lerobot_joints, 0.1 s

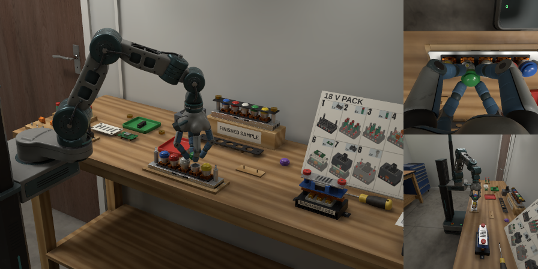R joints 82 -29 20 100 0 60 -97, 323 -473 97, 0 0 -100, 71 70 0, 30, tips 0 -24 157, 24 0 157, 0 25 157, -25 0 157. Torso joints 588. Base. Camera -1007 -1400 875, 76 51 -40, 56 -83 0
{"j1.pos": 81.7, "j2.pos": -29.4, "j3.pos": 20.5, "j4.pos": 100.0, "j5.pos": -0.4, "j6.pos": 59.7, "j7.pos": -96.7, "grip.pos": 19, "thumb_x.pos": 0.0, "thumb_y.pos": -24.4, "thumb_z.pos": 157.2, "index_x.pos": 24.4, "index_y.pos": 0.0, "index_z.pos": 157.1, "middle_x.pos": 0.0, "middle_y.pos": 24.9, "middle_z.pos": 157.3, "ring_x.pos": -25.0, "ring_y.pos": 0.0, "ring_z.pos": 157.4, "t1.pos": 588.0, "forward.pos": 0.0, "left.pos": 0.0, "turn_left.pos": 0.0}

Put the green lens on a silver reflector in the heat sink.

{"j1.pos": 82.2, "j2.pos": -29.1, "j3.pos": 21.7, "j4.pos": 100.0, "j5.pos": 0.1, "j6.pos": 58.2, "j7.pos": -97.8, "grip.pos": 10, "thumb_x.pos": 0.0, "thumb_y.pos": -16.0, "thumb_z.pos": 153.9, "index_x.pos": 11.3, "index_y.pos": 0.0, "index_z.pos": 150.9, "middle_x.pos": -1.0, "middle_y.pos": 9.2, "middle_z.pos": 149.7, "ring_x.pos": -10.8, "ring_y.pos": 0.0, "ring_z.pos": 151.0, "t1.pos": 588.0, "forward.pos": 0.0, "left.pos": 0.0, "turn_left.pos": 0.0}
